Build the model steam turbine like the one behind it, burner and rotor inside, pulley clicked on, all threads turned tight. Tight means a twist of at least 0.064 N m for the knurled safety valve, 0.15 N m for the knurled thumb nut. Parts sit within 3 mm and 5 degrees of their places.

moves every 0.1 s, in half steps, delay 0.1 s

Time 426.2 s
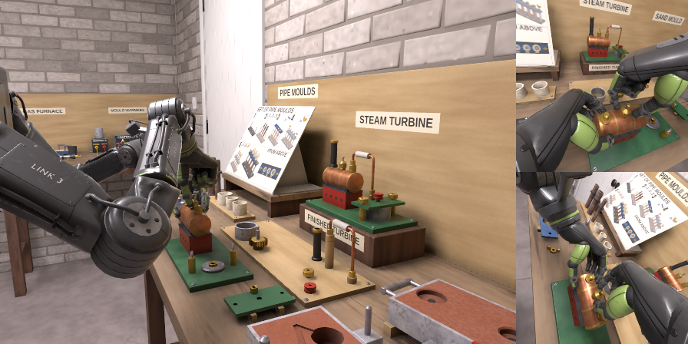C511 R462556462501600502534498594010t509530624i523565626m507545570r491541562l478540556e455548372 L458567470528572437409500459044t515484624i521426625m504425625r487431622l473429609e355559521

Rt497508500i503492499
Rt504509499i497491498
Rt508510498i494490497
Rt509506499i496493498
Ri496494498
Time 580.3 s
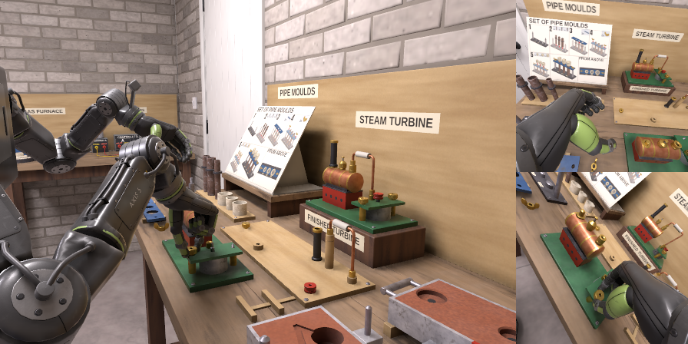C511 R466572427502600502561497579008t515530625i516560625m506545563r490543556l478541551e442555337 L444538501545577454429500430062t515492624i521415625m504414626r487414622l472412609e346542535

R498502498500516500500
R498502498500518500500
R498500498500520500500
R498502498500520500500
R498502498500520500500
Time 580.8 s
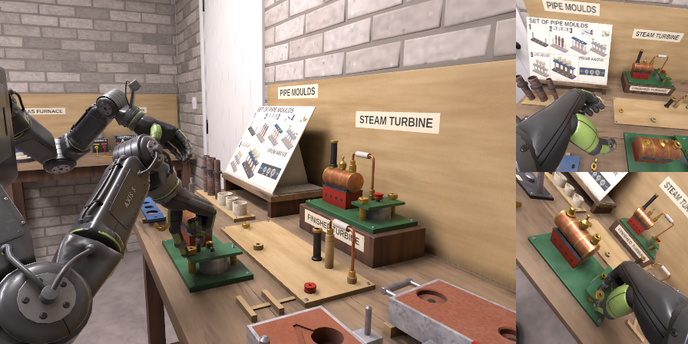C511 R466572427502600502573497569007t513530624i516560625m506545563r490543556l478541551e441557339 L444538501545577454429500430062t515492624i521415625m504414626r487414622l472412609e346542535

R498500498498520500500t504514496
R500502498498518500500
R498498498502494500500
Rt506514496
hold
